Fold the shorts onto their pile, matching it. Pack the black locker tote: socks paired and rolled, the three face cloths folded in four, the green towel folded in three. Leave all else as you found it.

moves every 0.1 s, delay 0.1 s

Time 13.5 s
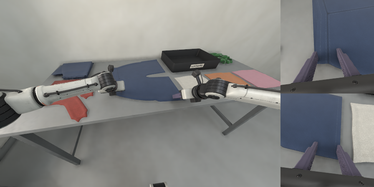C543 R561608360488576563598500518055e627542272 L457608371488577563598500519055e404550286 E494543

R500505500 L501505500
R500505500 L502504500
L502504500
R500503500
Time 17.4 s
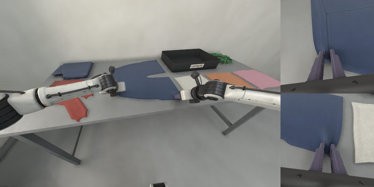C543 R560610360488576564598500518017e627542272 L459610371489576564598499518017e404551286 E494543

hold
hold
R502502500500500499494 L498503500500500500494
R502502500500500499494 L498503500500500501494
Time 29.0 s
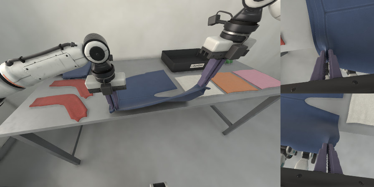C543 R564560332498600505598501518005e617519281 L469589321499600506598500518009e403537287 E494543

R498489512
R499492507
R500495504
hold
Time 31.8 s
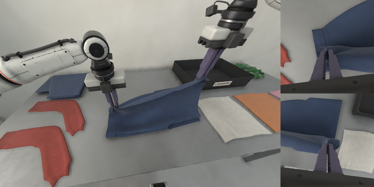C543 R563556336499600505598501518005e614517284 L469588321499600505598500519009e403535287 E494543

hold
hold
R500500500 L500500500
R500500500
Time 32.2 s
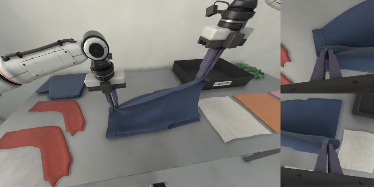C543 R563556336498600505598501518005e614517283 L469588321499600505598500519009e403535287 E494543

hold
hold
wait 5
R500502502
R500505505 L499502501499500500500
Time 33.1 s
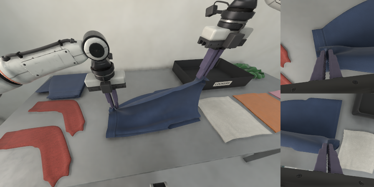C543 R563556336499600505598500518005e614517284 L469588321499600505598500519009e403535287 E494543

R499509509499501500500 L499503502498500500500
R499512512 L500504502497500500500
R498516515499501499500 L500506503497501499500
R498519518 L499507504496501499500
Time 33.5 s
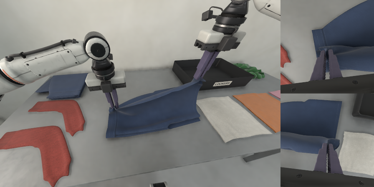C543 R563561340499600504598501517005e612519287 L469590322500600501598500519009e404536287 E494543

R497521520499501500500 L499507504496501499500
R498522521499501500500 L499508505495501499500
R498523521499501499500 L499509506495500499500
R497523520499501499500 L499509505494500499500
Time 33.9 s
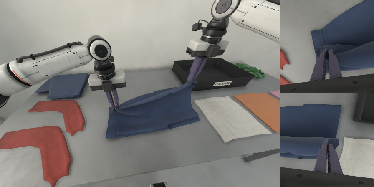C543 R562571349499600502599501516005e607522292 L469593324501600494598500517009e406538288 E494543

R497522519 L499509505494501499500
R498521518500500500500 L499510506494501499500
R498520517499500500500e487505510 L499510507494501500500
R497521517e486503510 L499510506494501500500
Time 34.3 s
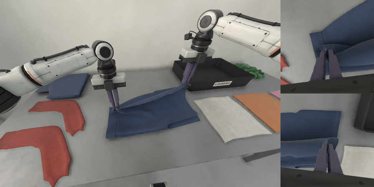C543 R560581357500600500599500515005e601526297 L468597327503599484599500517009e410541290 E494543

R498523517499500499500e484508511 L499510506495500499500
R498524518498500499500e480511513 L499510506495500499500
R497525518e480510512 L499509506495501499500
R498525518499500500500 L499508505495501499500
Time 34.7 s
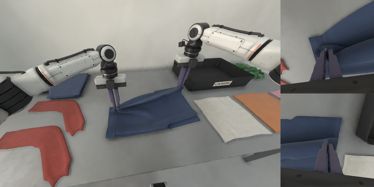C543 R559590364500600497599500515005e595528301 L468601329504597476599500516009e414542291 E494543

R498524517498500500500 L499507504496500499500
R498522516 L499507504496500500500
R498520514499500499500 L499506503497501500500
R499516512 L500505502497501500500
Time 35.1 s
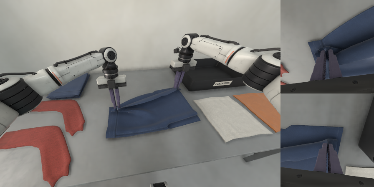C543 R558600371500600493599501515005e584533305 L468604331505595469599500516009e419544293 E494543

R500512509500500499500 L499504502
R501507506
R501504503 L499501500500500500500
hold
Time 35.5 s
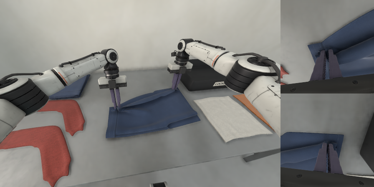C543 R557606375500600492599501515005e575537308 L468606332505594467599500515009e421545294 E494543

hold
hold
hold
R501500501500500499525 L499500500500501500521
R501499502500500499535 L499500501500501500530
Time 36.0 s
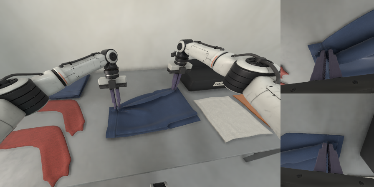C543 R557606375501600492599501515005e575537308 L467606332505594466599500515009e421545294 E494543

L499499501500500500500
R500499501500500500528 L500499502500500500536
R499498502 L500498502
R499497502500500500504 L500497502500500500505
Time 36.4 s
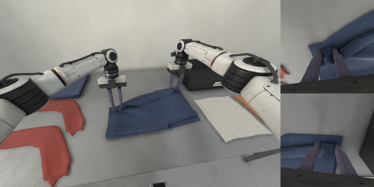C543 R558606376501600492599500515046e572537308 L467606333505594466599500515045e422545294 E494543

R499495500501500500500 L501495503501500500500
R499492498502500500503 L502492503503500500504
R500488496504500501500 L503488504506500501500
R498484494505500501503 L504484505508500501503
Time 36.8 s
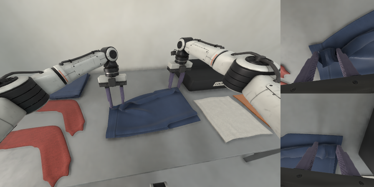C543 R557603376501600494599500515053e579535307 L468603334504595469599500515053e421543294 E494543

R498481493506500501500 L506481504509500501500e491485498
R497481493507500501500 L506480504510500501500
R498480492507500502500 L506480505511500501500
R498481492506500502504 L507481504511500501504
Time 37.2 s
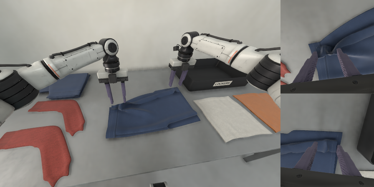C543 R556595373500600505599499515056e592531302 L470595336502599484599500515056e417537293 E494543

R498482493505500501500e517490490 L506482503509500501500
R498485494505500501500e514491492 L505484503508500501500
R499489495504500501500e511495494 L504489503506500501500
R500493497502500501500e506496496 L503493502504500501500
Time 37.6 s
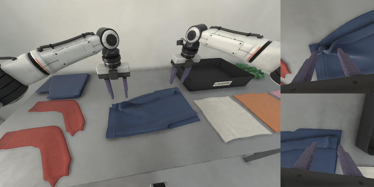C543 R556588370498599513599500515060e598528299 L472588338501600496599500515060e416534292 E494543

Re502498498
R499499500500500500500
hold
hold
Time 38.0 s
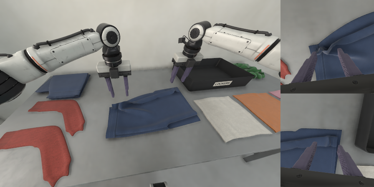C543 R555586370498599515599500515060e599527298 L473586338500600500599500515060e416532292 E494543

L500500500
hold
R499503496499500500511 L503503497500500500511
R497507490498500500500 L507507493
R494513482496500499531 L513513487500500500531
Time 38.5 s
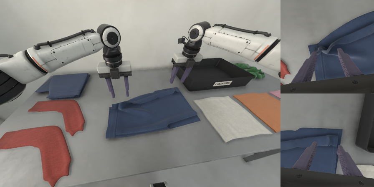C543 R555587368498599514599500515060e599527298 L474587337500600500599500515060e416532292 E494543

R491519475494500499500 L519519482
R491522474494500499529 L521522481500500500524
R491522476494500499500 L520522484
R492522481495500500506 L515521489500500500506
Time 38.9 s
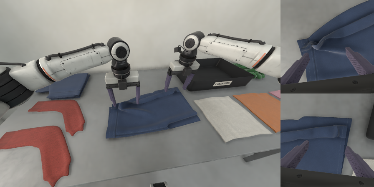C543 R551596357500600505599499515105e601531297 L483596329500600500599500515105e418538293 E494543

R493520488497500500500 L510521494
R495519492498500500504 L507519497500500499504
R496518493498500500500 L506518498
R497516494498500500500e500503500 L504515499
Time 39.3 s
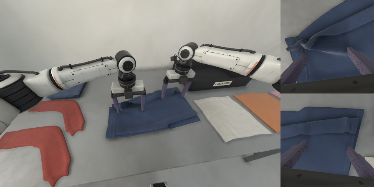C543 R549604353500600502599500515115e601534297 L487604327500600500599500515115e420542293 E494543

R498512497 L503512499
R498507499 L502507500
R499503502 L501503502
R499500506 L500500505500500500503
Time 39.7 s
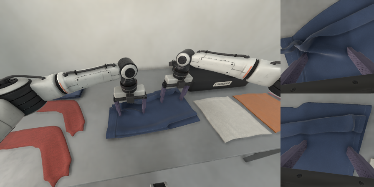C543 R548609352500600500599500515115e600536298 L488609327500600500599500515115e421545294 E494543

R499500510 L499500508500500500503
R498500513501500500500 L498500512500500500503
R497499516502500500500 L498500515500500500503
R497499519502500500500 L497500516500500500503
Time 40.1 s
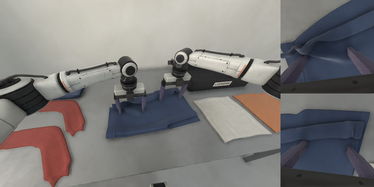C543 R547609357500600501599500515115e597536300 L487609332500600500599500515118e423545294 E494543

R497500520502500500500 L497500518500500500497
R497500522502500500500 L497500520
R497500523503500500500 L497500521
R497500523503500501500 L497500521
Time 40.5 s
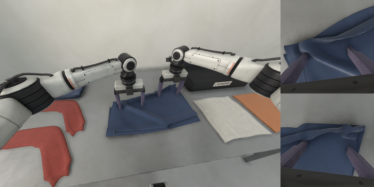C543 R546609367500600504599500515115e590537303 L486609341500600499599500515115e427544295 E494543

R497500523503500501500 L497500522
R497500523503500500500 L498500522
R497500523503500500500 L497500521501500500503
R497500522503500500500 L497500519
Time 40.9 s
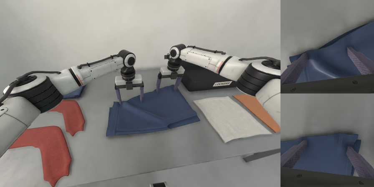C543 R544609377499600508599500515115e582538306 L484609350500600499599500515115e433544296 E494543

R497500519503500500500 L498500518
R497500517503500500500 L498500517
R498500514503500500500 L498500515
R499500511503500500500 L499500511
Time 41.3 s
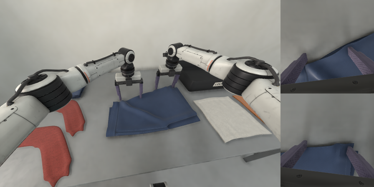C543 R543609384498599511599500515115e574539308 L483609358500600499599500515118e440543296 E494543

R499500508503500501500 L499500508
R499497503504500501500 L499497506501500501496
R500492499504500500500 L501493503503500501500
R501485496504500500493e519487495 L502487502505500501491e487490500
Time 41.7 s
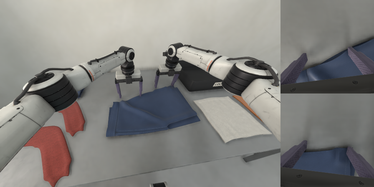C543 R543608386498599517599500515115e577539307 L483608360500600502599500515118e442542296 E494543

R501479492504500501500 L501481502507500501500
R502476490504500501487 L502477502509500501485
R502475490503500501500 L504476502509500501500
R501478491502500501488 L502479502507500501482
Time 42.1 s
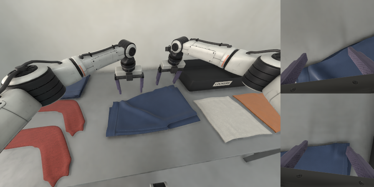C543 R543597382497597523599500515102e587532304 L484598361498599514599500515118e435536296 E494543

R501484493502500500500 L502485501505500500500
R501491496 L501492500503500500500
R500497499 L500496500
hold
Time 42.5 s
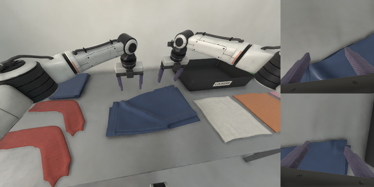C543 R544592380497597525599500515100e590530303 L485594361497598520599500515100e433534296 E494543

hold
R500500500
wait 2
R500500495 L501500500501500500500
R500499488501500500497 L501499501502500500496
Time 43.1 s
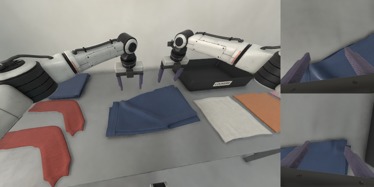C543 R544593380497597524599500515100e591530303 L485594361497598520599500515100e433534296 E494543

R500499478502500501500 L502498501503500501500
R500499470503500501500e528497485 L504497501503500501492
R500499463503500501500e528494483 L506497501504500500500
R499499457503500501494 L506497501505500500495
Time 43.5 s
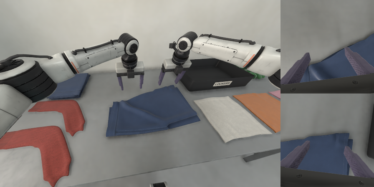C543 R543592369496596529599500515097e602529296 L486593362496597524599500515092e433534296 E494543

R499499453503500500500 L506497501505500501500
R498498451503500500497 L507497502505500501496
R497499452503500501500 L508498502505500500500
R497500455503500501497 L509499502504500500497
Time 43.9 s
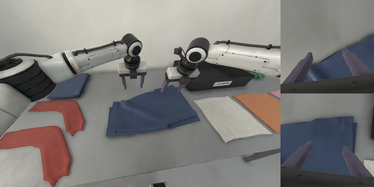C543 R543591348495594535599500515088e613529288 L489591363495595531599500515085e433533296 E494543

R496500460502500500500e511499489 L513500501503500501500
R494500465501500500496e507497493 L517502501503500501496
R491502470501500500500e502497498 L523504502504500500500
R487504473501500500495 L528506502504500500496
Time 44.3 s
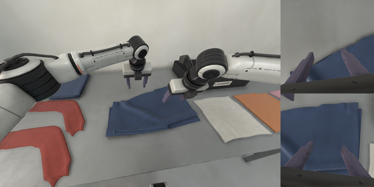C543 R541591333494592539599500515081e617529284 L494592363495593536599500515078e437533296 E494543

R483506474501500500500 L531507502503500501500
R481508474502500501496 L531507502503500501497
R480510476 L530508502503500500500e530501497
R481511479501499500500 L527509502503500500500
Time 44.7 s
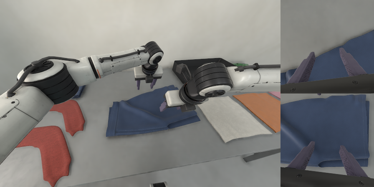C543 R534593321494591542599500514072e613528288 L507594364493591540599501515071e449535296 E494543

R485511485 L521508501
R490511490500500500500 L515509501
R494512495 L508510501
R497513499500500500497 L504512500501500500500
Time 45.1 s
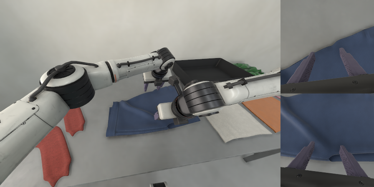C543 R527599314494590543599500515072e605530294 L518599365493590542599500515071e460537294 E494543

R499514500 L502513500
R499514500 L502515500
R499514500e498505502 L502515501
R499513500 L501513501
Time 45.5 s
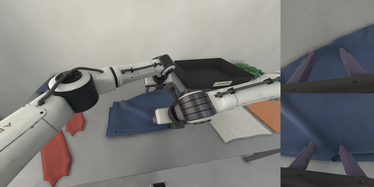C543 R527605314494590543599500515069e604534296 L518605365493590543599500515071e462541293 E494543

R500509500 L501508500
R500506499 L501504499
R500503500 L500501500500500500497
L500501500500500500496
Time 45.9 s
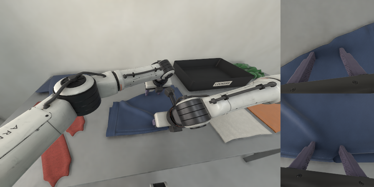C543 R526609314494590543599500515069e604535296 L519609365493590543599500515071e462542293 E494543

L500500500500500499509
hold
hold
hold
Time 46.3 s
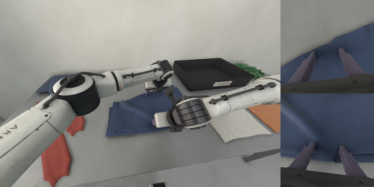C543 R527609314494590543599500515069e604535296 L519609365494590543599499515070e461542294 E494543

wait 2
R500502500500500500494 L500500500500500501493
R500503500500500500490 L500501500500500501490
L500501500500500500500
hold
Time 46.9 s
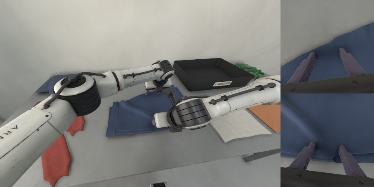C543 R526609314494590543599500515069e604536296 L519609365493590543599500515070e462542294 E494543

hold
hold
hold
R500502500500500500493 L500500500500500500493
hold
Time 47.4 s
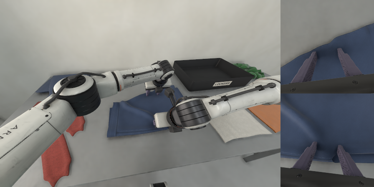C543 R526609314494590543599500515060e604536296 L519609365493590543599500515060e462542294 E494543

hold
hold
R500502500499500500496 L500500501500500500496
hold
hold
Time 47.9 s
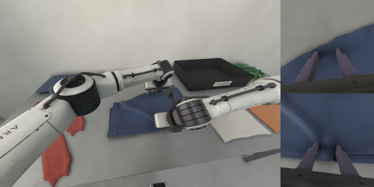C543 R526609314493590543599500515049e604536296 L519609365493590543599500515049e462542294 E494543

R501502500500500500494 L500500500500500500494
hold
L500500500
R500502500500500499495 L500500500500500500496
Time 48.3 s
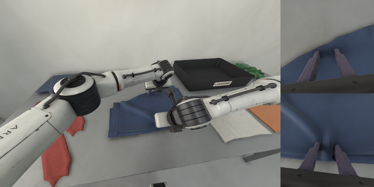C543 R526609314493590543599501515044e604536296 L519609365493590543599500515043e462542294 E494543

hold
hold
R501502500499500500494 L500500500500500500494
hold
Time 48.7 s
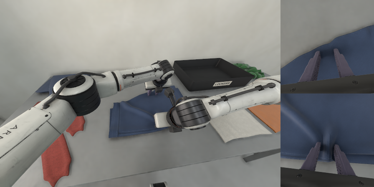C543 R526609314494590544599500515033e604536296 L519608365493590543599500515033e461542294 E494543

hold
hold
R500502500500500500495 L500500500500500500496
hold
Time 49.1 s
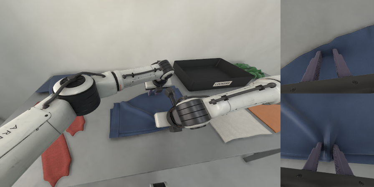C543 R526609314493590543599500515029e604536296 L519608365493590543599500515029e461542294 E494543

hold
R501502499500500500495 L500500501500500500494
hold
hold
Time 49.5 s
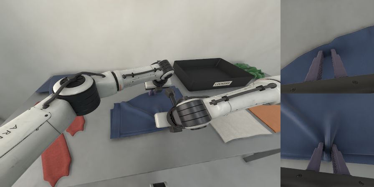C543 R526609314493590544599500515024e604536296 L519608365493590543599500515023e461542294 E494543

R500502500
R500502500499500499494 L501500500500500500496
hold
hold
R501502499500500500494 L500501500500500500494
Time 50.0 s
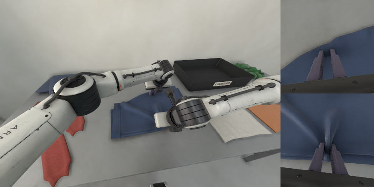C543 R526609314494590543599500515019e604536296 L519608365493590543599500515019e462542293 E494543

hold
R500502500
L499500500
hold
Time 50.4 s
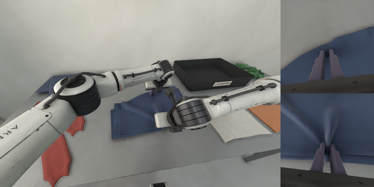C543 R526609314493590544599500515014e604536296 L519608365493590543599500515013e461542294 E494543

hold
R500502500499500500493 L500500500500500500493
R500502500499500500493 L500500500500500500493
R500502500500500500493 L500500500500500500493
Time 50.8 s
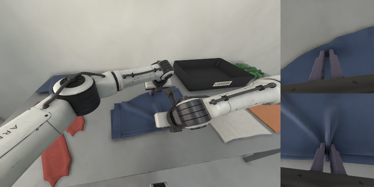C543 R526609314493590543599500515014e604536296 L519608365494590543599500515013e461542294 E494543

L500500500500500500494
R500502499 L500500501500500500495
hold
L501500500
